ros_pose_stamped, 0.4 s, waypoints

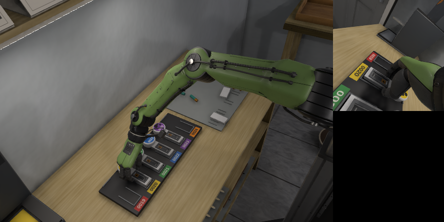R 252 -641 35, 2 0 -100, 100 3 2, 28, tips 16 24 124, 24 67 126, 7 68 125, -11 43 56. Base. Camera 621 -152 918, -55 -46 -70, -60 80 -5
pose: {position: {x: 0.2517, y: -0.6407, z: 0.0353}, orientation: {x: 0.695, y: 0.719, z: 0.007, w: 0.009}}
gripper: {position: 0.0284}
thumb: {thumb_x: 0.0158, thumb_y: 0.0240, thumb_z: 0.1244}
index: {index_x: 0.0245, index_y: 0.0670, index_z: 0.1259}
middle: {middle_x: 0.0070, middle_y: 0.0679, middle_z: 0.1254}
ring: {ring_x: -0.0107, ring_y: 0.0428, ring_z: 0.0558}
base: {forward: 0.0000, left: 0.0000, turn_left: 0.000}

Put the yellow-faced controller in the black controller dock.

pose: {position: {x: 0.2507, y: -0.6412, z: 0.0340}, orientation: {x: 0.696, y: 0.718, z: 0.006, w: 0.010}}
gripper: {position: 0.0296}
thumb: {thumb_x: 0.0159, thumb_y: 0.0228, thumb_z: 0.1244}
index: {index_x: 0.0246, index_y: 0.0691, index_z: 0.1259}
middle: {middle_x: 0.0069, middle_y: 0.0699, middle_z: 0.1254}
ring: {ring_x: -0.0107, ring_y: 0.0429, ring_z: 0.0558}
